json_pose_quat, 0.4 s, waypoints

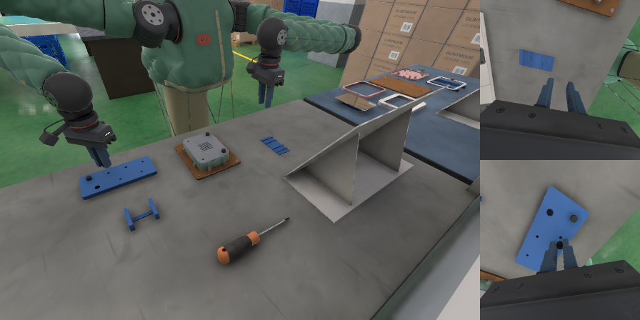R 433 -627 54, 0 0 -100, -82 -57 0, 12. L 588 -115 141, 0 0 -100, -99 17 0, 26. Camera 1042 -679 473, -54 54 -64, 69 72 3
{"right": {"position": [0.433, -0.627, 0.054], "rotation": [0.000, 0.885, -0.466, 0.002], "gripper": 0.012}, "left": {"position": [0.588, -0.115, 0.141], "rotation": [0.000, -0.645, 0.764, 0.001], "gripper": 0.026}}

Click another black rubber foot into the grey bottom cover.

{"right": {"position": [0.468, -0.575, 0.088], "rotation": [0.001, 0.885, -0.466, 0.001], "gripper": 0.000}}
